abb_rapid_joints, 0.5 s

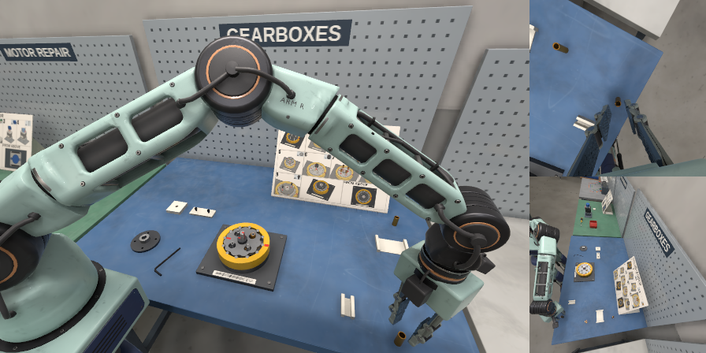R joints 50 62 -39 72 40 59 -47, 224 -582 74, 0 0 -100, -73 -68 0, 32. Torso joints 441. Base. Camera -81 -398 584, 80 25 -54, 28 -96 -3
MoveAbsJ [50.3,61.8,-38.6,72.5,40.1,59.0,-47.2], vmax, fine, tool0;
g_MoveTo 31.8;
Set_torso [440.8];
Set_base [0.0,0.0,0.0];

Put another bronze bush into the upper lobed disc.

MoveAbsJ [50.9,63.8,-37.6,72.1,40.7,57.3,-47.4], vmax, fine, tool0;
Set_base [-0.1,-0.1,0.0];
